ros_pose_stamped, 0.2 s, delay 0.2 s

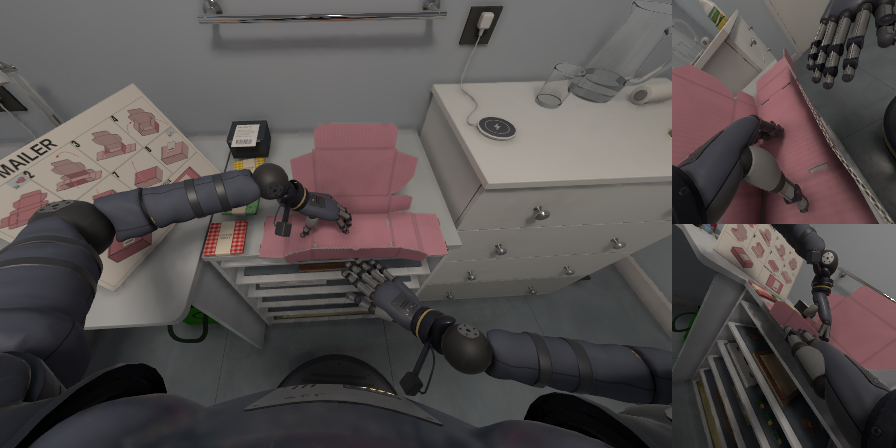R 306 -67 770, 26 27 -93, 64 67 38, 30, tips 55 104 74, 27 144 97, 5 153 102, -18 145 98, -40 123 86. L 485 55 797, 5 1 -100, -20 98 0, 96, tips 16 12 123, 21 -104 125, 4 -106 125, -12 -107 121, -28 -103 103. Base. Camera 120 4 1355, 57 3 -82, 6 -100 0
right_pose: {position: {x: 0.3056, y: -0.0674, z: 0.7702}, orientation: {x: 0.366, y: 0.911, z: 0.178, w: 0.071}}
right_gripper: {position: 0.0297}
right_thumb: {thumb_x: 0.0551, thumb_y: 0.1038, thumb_z: 0.0742}
right_index: {index_x: 0.0269, index_y: 0.1436, index_z: 0.0967}
right_middle: {middle_x: 0.0045, middle_y: 0.1535, middle_z: 0.1017}
right_ring: {ring_x: -0.0179, ring_y: 0.1451, ring_z: 0.0976}
right_little: {little_x: -0.0399, little_y: 0.1225, little_z: 0.0857}
left_pose: {position: {x: 0.4851, y: 0.0546, z: 0.7968}, orientation: {x: -0.099, y: 0.995, z: 0.003, w: 0.024}}
left_gripper: {position: 0.0960}
left_thumb: {thumb_x: 0.0155, thumb_y: 0.0120, thumb_z: 0.1228}
left_index: {index_x: 0.0210, index_y: -0.1041, index_z: 0.1248}
left_middle: {middle_x: 0.0044, middle_y: -0.1059, middle_z: 0.1253}
left_ring: {ring_x: -0.0124, ring_y: -0.1070, ring_z: 0.1215}
left_little: {little_x: -0.0277, little_y: -0.1030, little_z: 0.1030}
base: {forward: 0.0000, left: 0.0000, turn_left: 0.000}

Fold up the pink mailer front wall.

right_pose: {position: {x: 0.3055, y: -0.0759, z: 0.7637}, orientation: {x: 0.354, y: 0.912, z: 0.193, w: 0.074}}
right_gripper: {position: 0.0294}
right_thumb: {thumb_x: 0.0557, thumb_y: 0.1039, thumb_z: 0.0742}
right_index: {index_x: 0.0271, index_y: 0.1429, index_z: 0.0970}
right_middle: {middle_x: 0.0043, middle_y: 0.1532, middle_z: 0.1020}
right_ring: {ring_x: -0.0182, ring_y: 0.1444, ring_z: 0.0971}
right_little: {little_x: -0.0399, little_y: 0.1225, little_z: 0.0847}
left_pose: {position: {x: 0.4840, y: 0.0597, z: 0.7854}, orientation: {x: -0.100, y: 0.995, z: 0.025, w: 0.016}}
left_thumb: {thumb_x: 0.0153, thumb_y: 0.0122, thumb_z: 0.1232}
left_index: {index_x: 0.0211, index_y: -0.1059, index_z: 0.1238}
left_middle: {middle_x: 0.0034, middle_y: -0.1002, middle_z: 0.1273}
left_ring: {ring_x: -0.0125, ring_y: -0.1066, ring_z: 0.1216}
left_little: {little_x: -0.0282, little_y: -0.1040, little_z: 0.1022}
